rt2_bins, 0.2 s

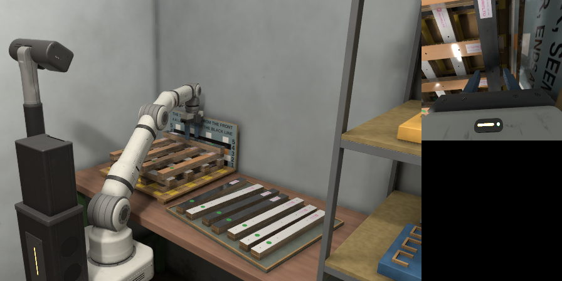R 721 161 159, 0 -1 -100, 99 -12 0, 52. Base. Camera -692 -918 694, 79 54 -30, 57 -82 2

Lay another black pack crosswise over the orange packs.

0 116 113 137 128 128 108 134 128 128 128
